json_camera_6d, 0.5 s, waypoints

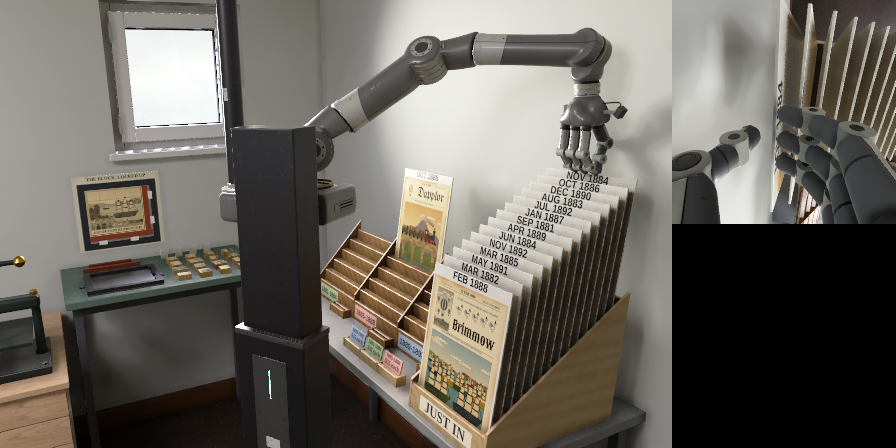R 617 -140 1449, 10 96 27, -89 21 -41, 18, tips 0 -39 176, 30 2 172, 0 2 172, -30 2 172. Base. Camera 820, -3 -97 -23
{"arm": {"position": [0.617, -0.140, 1.449], "rotation": [0.454, 0.196, -0.869, -0.885, 0.209, -0.415], "gripper": 0.018, "thumb": [0.000, -0.039, 0.176], "index": [0.030, 0.002, 0.172], "middle": [0.000, 0.002, 0.172], "ring": [-0.030, 0.002, 0.172]}, "base": [0.000, 0.000, 0.000]}

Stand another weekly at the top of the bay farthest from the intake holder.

{"arm": {"position": [0.616, -0.122, 1.453], "rotation": [0.452, 0.189, -0.872, -0.886, 0.212, -0.413], "gripper": 0.018, "thumb": [0.000, -0.039, 0.176], "index": [0.030, 0.002, 0.172], "middle": [0.000, 0.002, 0.172], "ring": [-0.030, 0.002, 0.172]}, "base": [0.000, 0.000, -0.001]}
